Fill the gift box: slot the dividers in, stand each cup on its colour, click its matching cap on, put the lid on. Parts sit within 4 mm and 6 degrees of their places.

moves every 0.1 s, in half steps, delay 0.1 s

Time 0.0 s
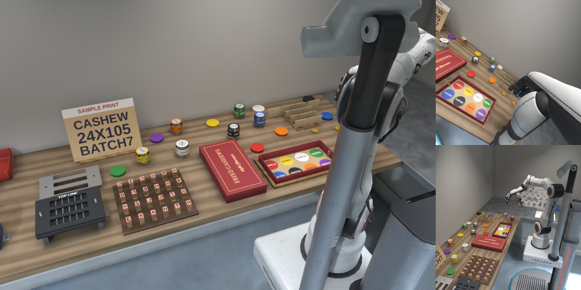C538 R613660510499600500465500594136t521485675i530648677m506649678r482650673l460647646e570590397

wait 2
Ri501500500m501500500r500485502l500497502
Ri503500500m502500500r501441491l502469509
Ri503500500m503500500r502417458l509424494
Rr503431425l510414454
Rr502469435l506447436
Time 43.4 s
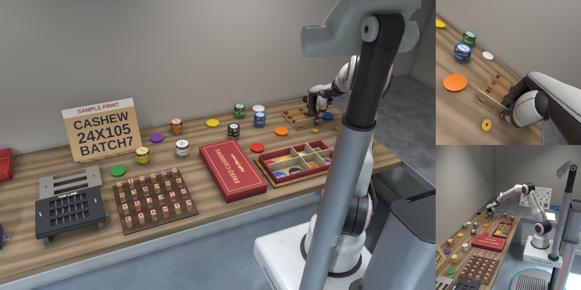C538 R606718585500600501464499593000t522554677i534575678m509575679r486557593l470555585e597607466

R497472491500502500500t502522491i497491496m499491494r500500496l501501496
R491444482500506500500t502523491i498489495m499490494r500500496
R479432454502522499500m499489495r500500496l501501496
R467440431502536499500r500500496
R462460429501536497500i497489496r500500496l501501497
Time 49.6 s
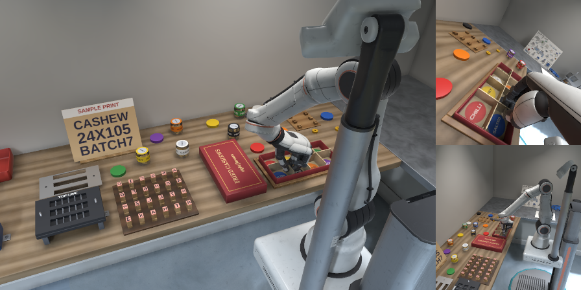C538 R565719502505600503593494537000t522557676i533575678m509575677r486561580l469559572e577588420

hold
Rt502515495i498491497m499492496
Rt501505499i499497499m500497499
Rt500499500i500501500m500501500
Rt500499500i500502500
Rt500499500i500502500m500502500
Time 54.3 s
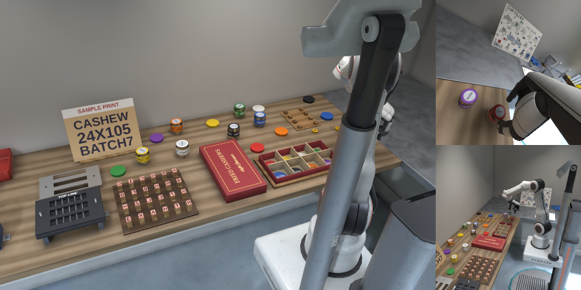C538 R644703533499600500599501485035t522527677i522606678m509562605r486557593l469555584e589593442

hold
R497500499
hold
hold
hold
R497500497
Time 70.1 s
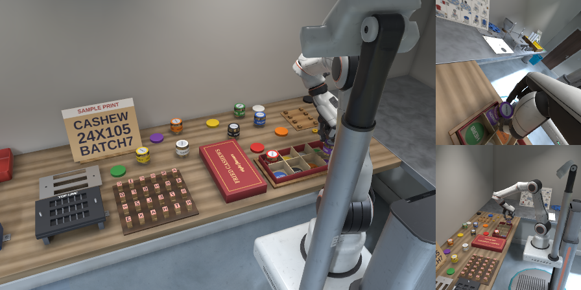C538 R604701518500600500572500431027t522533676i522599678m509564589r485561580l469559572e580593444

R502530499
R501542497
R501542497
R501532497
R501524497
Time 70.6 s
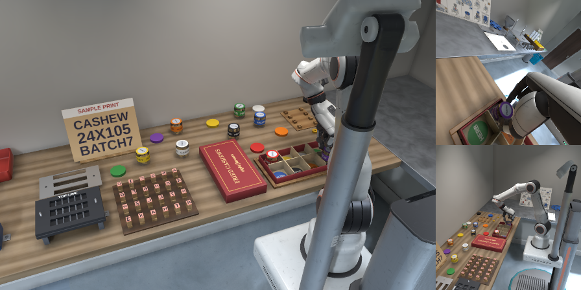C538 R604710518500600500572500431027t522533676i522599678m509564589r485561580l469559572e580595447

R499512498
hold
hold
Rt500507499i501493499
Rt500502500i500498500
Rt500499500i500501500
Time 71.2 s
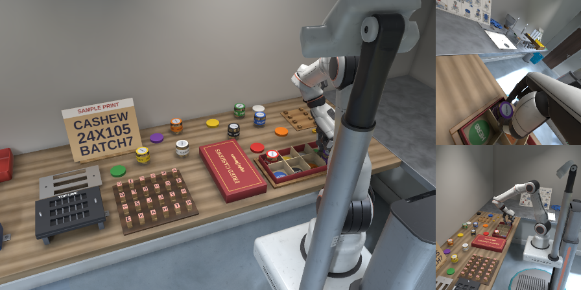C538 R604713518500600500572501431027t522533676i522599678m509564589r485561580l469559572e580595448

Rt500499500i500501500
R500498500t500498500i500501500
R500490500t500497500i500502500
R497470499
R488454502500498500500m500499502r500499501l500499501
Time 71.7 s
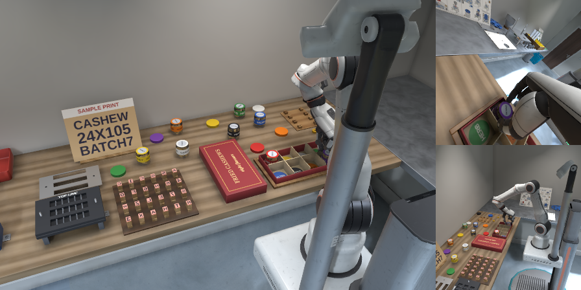C538 R604712518500600500572500431031t522531676i521602678m509564589r485561580l469559572e580595448

R460454519500492500500t500499500i500501500m500499508r500499502l500499502
R432464535500486500500i500501500m500499508r501497509l500497508
R416482543499484498500m500500509r501498506l501497506
R408494546500482500500t500499500m499500508r500499504l502497505
R406500547500480500500m499499507r499500503l502499504
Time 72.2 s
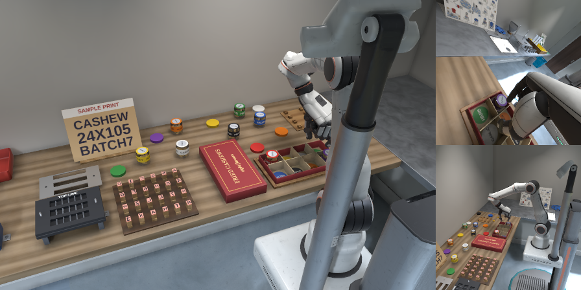C538 R591702525500600500578500437033t522529676i521604678m509562597r486558587l469556579e576595448

R404500547501480502500l501500503
R406500547501478502500m500500503r500500503
R409500548501478502500r500500503l500500502
R408500546501478504500r500500503l500501502
R408500546503478503500
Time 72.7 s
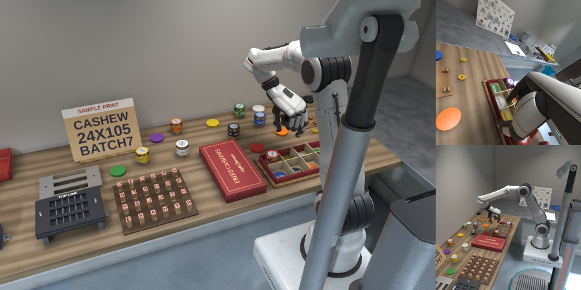C538 R565702538501600499588499453033t522529676i522605678m509562605r486558591l470555583e565602458

R406500547503478501500r500499501
R405500549501478502500r500499501
R409502548501480504500
R407500548503480503500
R410500545503482501500
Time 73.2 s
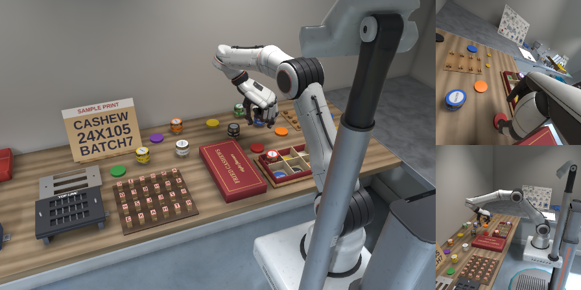C538 R539702551501600499596499472033t522529676i522605678m509562605r486557594l470556585e553613467

R414500544501484502500
R428504537501488504500
R448508527503492503500
R476504515
R493500505
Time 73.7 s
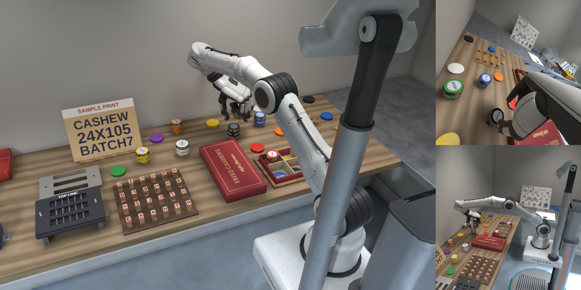C538 R518703561501600499599499484033t522529676i522605678m509562605r486557594l470556585e541629476

hold
hold
hold
hold
R504498499
hold
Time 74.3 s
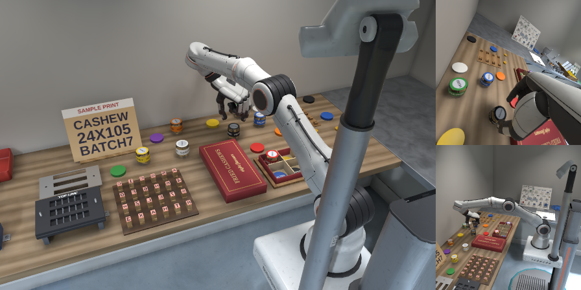C538 R517703562500600500599500485033t522529676i522605678m509562605r486557594l470556585e540629476

R504498499
hold
hold
hold
R501510497t500497500i500503500
R501524497
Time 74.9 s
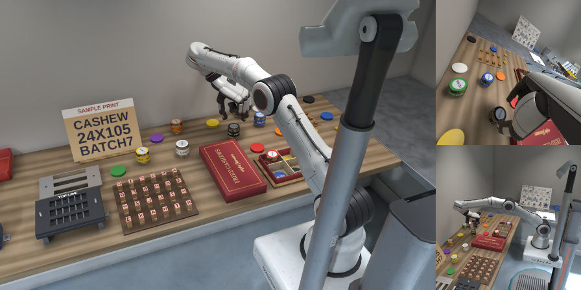C538 R517704562500600500599500485033t522529676i522605678m509562605r486557594l470556585e540629476

R501534497
R501534497
R501530497
R501522497
R501512497
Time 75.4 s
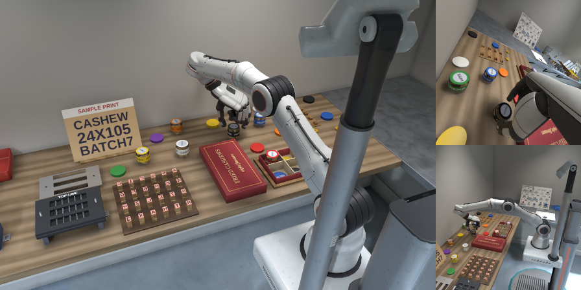C538 R517713561500600500599500485037t522526676i522608678m509562606r486557594l470556585e540631476

R502502499
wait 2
Rt500503501i500497500
Rt500505501i500495500
Rt500505500i500495500
Rt500506500i500495500
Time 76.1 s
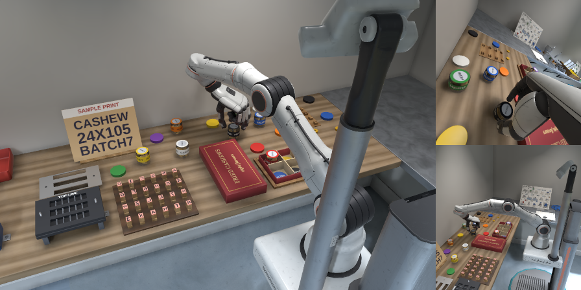C538 R517714562500600500599500485034t522528677i522605678m509562606r486557594l470556585e540631476

Rt500505500i500495500
Rt499504500i499495500
Rt500501499i500497499
R503494497t500505499i500494499m500500498r500501498l501500498
R507472495500502500500t501509498i501491498m500499495r500500496l501500496
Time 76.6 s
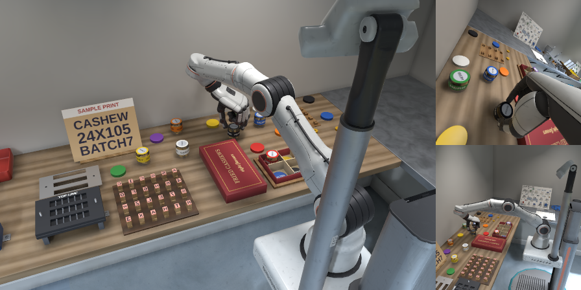C538 R517714562500600500599500485027t521533677i521601678m509562605r486557594l470556585e540631476

R511448490500504500500t501510498i501491498r500500496
R528434473500508500500t501511498i501490498m500500495r500500496l501501496
R547436453498514501500m500500495r500500496l501501496
R563452439498520501500r500501496
R571472432498522501500m500500496r500501496l500501497
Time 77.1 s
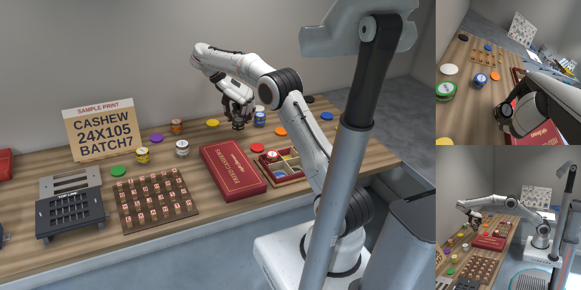C538 R522701556499600500598501478026t521534676i522600678m509561598r486557588l470557579e545621471

R574482427499522498500m500500496r500501496l500501497
R575486424497524499500
R575488424497526499500m500501496r499501496l500501497
R575490426497526497500
R575490426497524497500
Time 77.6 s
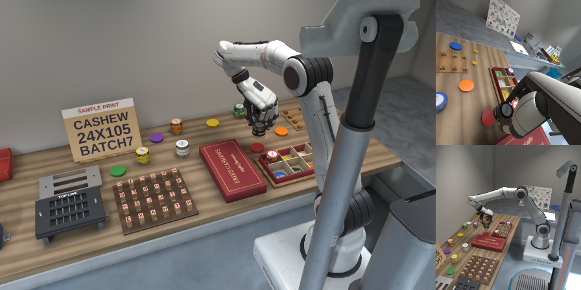C538 R542696537498600501591502458026t521534676i522600678m509562592r486558582l470558574e558603457

R575490424497524499500m500502498r500502499l500501499
R575490424497524499500
R575492424497524499500
R572504427496522499500r499502499
R567516433495518498500
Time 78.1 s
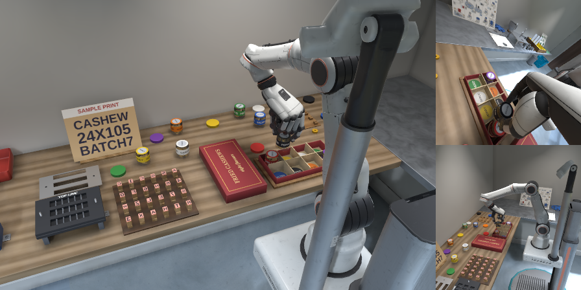C538 R562693517499600502579502439027t521534676i522600678m509564589r486560580l469560572e570593442

R547530453497512497500
R526538472497508499500
R511526490
R505508496
R502500499499500498500
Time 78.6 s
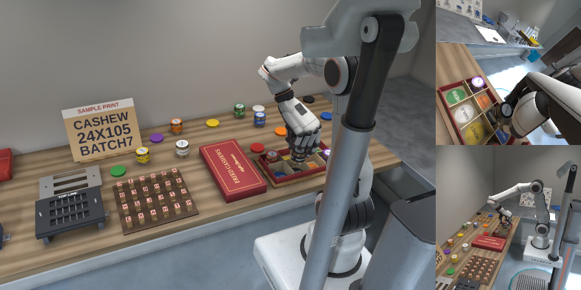C538 R573701506499600500572501431027t521534676i522600678m509564589r485561579l469560572e574591436

hold
R500502500
R501514497
R501530497
R502540499
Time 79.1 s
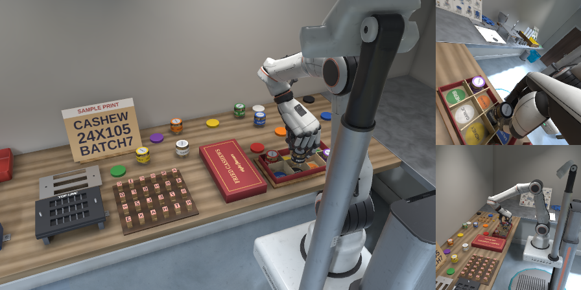C538 R573702506500600500572500431027t521534676i522600678m509564589r485561579l469560572e574591437

R502542499
R502536499502500499500
R499524498
R501512497500500500500
hold
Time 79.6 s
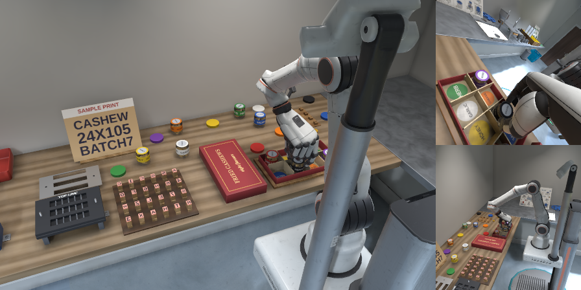C538 R573713506500600500572500431027t521534676i522600678m509564589r485561579l469560572e572593442

hold
hold
R502498499
hold
hold
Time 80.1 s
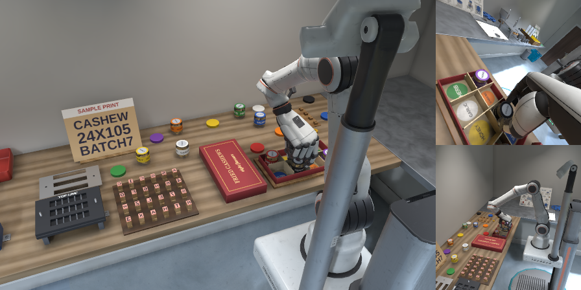C538 R573712506500600500572500431027t521534676i522600678m509564589r485561579l469560572e572593442

hold
R499500498t501506499i501494499
R499502498t500501500i500499500
Rt500499500i500501500
Rt500498500i500501500
R502498499t499497500i500501500
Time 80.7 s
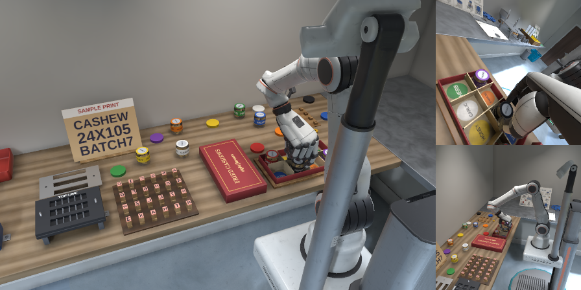C538 R573713506500600500572500431029t522533676i522602678m509564589r485561579l469560572e572593442

R502492499t499497500i500502500
R498474505t499497500r501500500l499500500
R492458513500496500500t500498500m500499504r501499502l499499502
R480454539500488500500t500498500m500499508r501500505l501497507
R468462565500478500500m500499508r500498505l501498505
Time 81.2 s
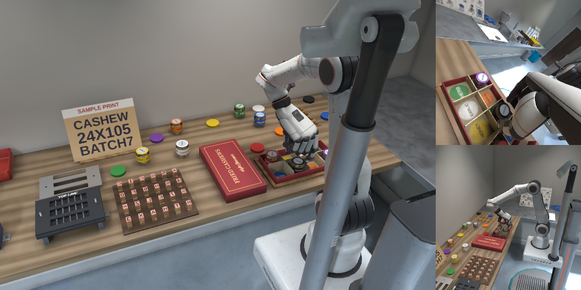C538 R571706508500600500574500432033t521529676i522604678m509563591r486560581l468559574e573593441

R462480584500472500500m500500509r499497509l502498507
R460494591500470500500m500499508l501499505
R464500594500468500500m500500503r499501505l501498504
R466500593502466499500m500500503r500500503l501500502
R468500594503464501500m500500502r500500503l501500502
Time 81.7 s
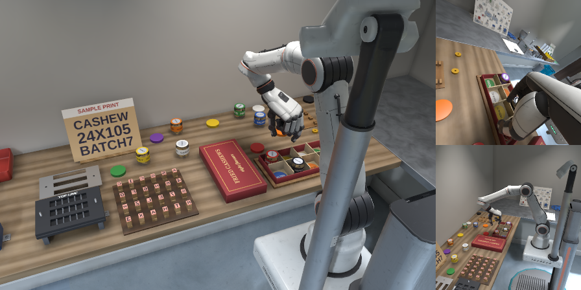C538 R561702532501600499589499455034t521528676i522604678m509562602r485558591l469556583e566599453

R471500596503464501500
R473500595504464501500m500500502r500499501
R473500597505464502500m500500501
R473498597503466503500
R474498599503466501500
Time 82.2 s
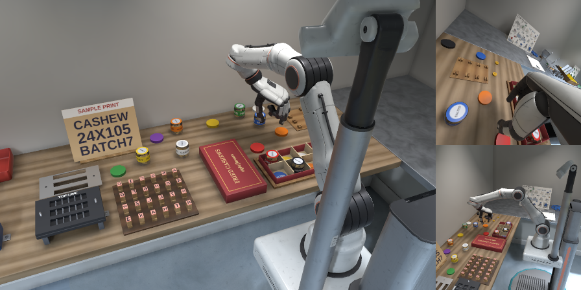C538 R553702558500600499599499486034t521528676i522604678m509562605r486557593l470556584e559609466

R475500596504468501500
R475502590505474502500
R480502575505482502500
R485504554503488501500
R493502528
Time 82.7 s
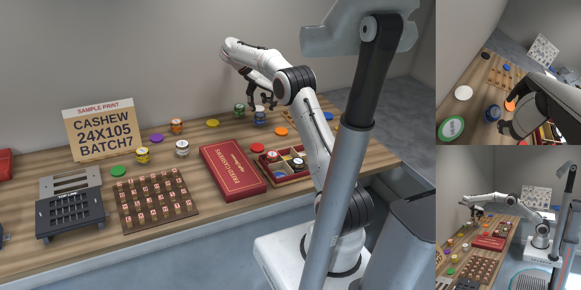C538 R546703581500600499600500509034t521528676i522604678m509562605r486557593l470556584e554623478

R499500509
hold
hold
hold
hold
